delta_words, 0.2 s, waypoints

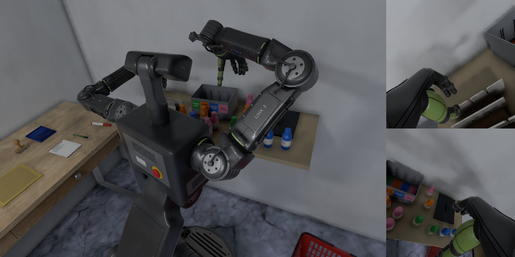R 94 434 880, 0 100 0, 67 0 75, 96, tips 15 -12 123, 21 106 124, 4 106 125, -13 107 122, -28 104 102. L -248 652 1269, 2 100 4, -45 5 -89, 23, tips 15 -27 125, 24 -64 126, 6 -66 126, -9 -40 66, -21 -39 59. Base. Camera 797, -6 60 80, 99 10 0

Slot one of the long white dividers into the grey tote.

R right 0 L right 1 down 31 away 5 tipaway 0 close 5t500498500i500502500m500502500l500501500 B500500500
